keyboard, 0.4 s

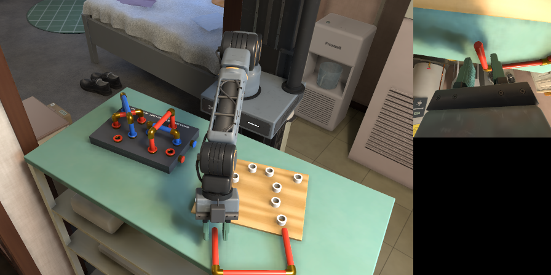R 40 718 482, 0 94 -34, 100 0 2, 33. Base. Camera 1623, 2 66 75, 100 -3 0

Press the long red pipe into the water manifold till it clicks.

> a2 f18 s7 x7
